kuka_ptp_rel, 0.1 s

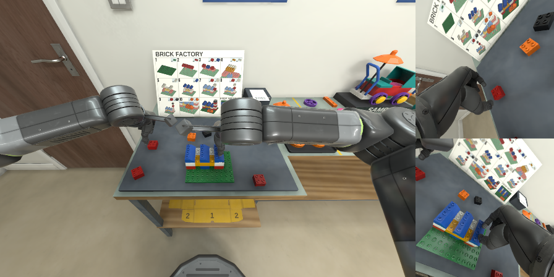R joints 105 27 -81 121 59 -98 89, 471 -39 92, 2 1 -100, 100 0 2, 7, tips 15 31 124, 15 63 125, 6 44 74, -10 41 66, -21 39 59. L joints 105 48 -86 114 55 -90 59, 546 217 76, 1 26 -97, -100 2 0, 24, tips 15 -20 124, 15 -74 125, 6 -44 74, -10 -40 66, -21 -39 59. Torso joints 158. Base. Head 0 34. Camera 181 0 436, 70 0 -72, 0 -100 0

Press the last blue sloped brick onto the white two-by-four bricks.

R: PTP_REL {A1 -0.30, A2 0.06, A3 -0.22, A4 0.04, A5 -0.40, A6 0.17, A7 0.05}
R: GRIP(8.5)
L: GRIP(24.0)
